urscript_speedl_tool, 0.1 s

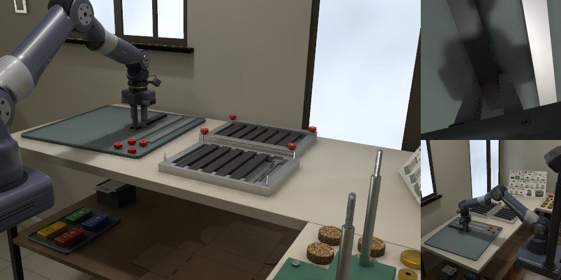R -243 425 1478, 0 100 -1, 91 0 -42, 25. Base. Camera 445, 0 31 95, 100 -1 0

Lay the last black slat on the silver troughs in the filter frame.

speedl(in_tool([-0.034, 0.057, -0.145, 0.00, 0.00, 0.00]), a=5)
rq_move(254)
set_base([0.000, 0.000, 0.00])
